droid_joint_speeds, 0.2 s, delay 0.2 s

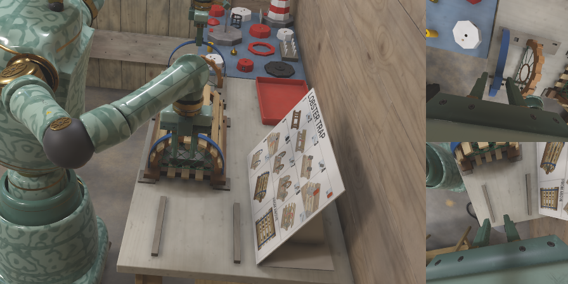R joints 122 60 -93 109 -120 125 -83, 476 -297 231, 0 0 -100, 100 0 0, 29. L joints 127 75 -111 100 -120 112 -13, 478 448 161, 0 0 -100, 0 -100 0, 40. Torso joints 227. Base. Camera 506 -1212 956, 3 80 -60, 100 3 9

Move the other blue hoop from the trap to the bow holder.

[0.02, -0.01, 0.00, -0.01, 0.00, 0.02, -0.01, 0.73, 0.35, -0.12, 0.01, -0.05, -0.05, 0.45, -0.17, 0.63, -0.007, 0.000, 0.000, 0.00]
